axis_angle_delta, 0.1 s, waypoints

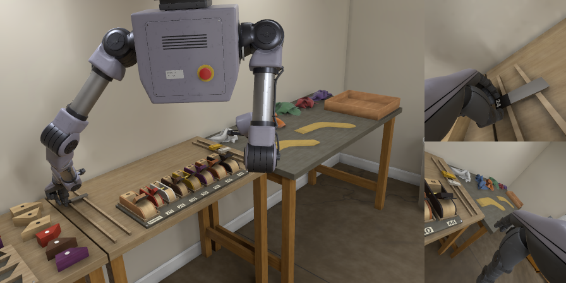R 330 -196 1021, 7 -13 -99, 94 -32 11, 96, tips 15 -12 123, 26 105 124, 5 106 125, -16 106 122, -40 102 103. L 189 640 872, -1 0 -100, -56 -83 1, 18, tips 15 -30 123, 22 -64 125, 5 -62 124, -11 -40 65, -27 -38 59. Base. Camera -1124 -194 1698, 91 12 -39, 10 -99 -6

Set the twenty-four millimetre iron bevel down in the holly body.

right position: -0.1 0.0 0.0; thumb: 0.0 0.0 0.0
left position: -0.4 0.4 0.0; rotation: 0.42 -0.91 -0.07 0.7; gripper: 0.0; thumb: 0.3 -2.6 -1.0; index: -0.1 1.5 -0.5; middle: 0.0 1.1 -0.5; ring: 0.0 0.0 -0.2; little: 0.0 0.0 -0.2
base: 0.1 0.0 -0.1
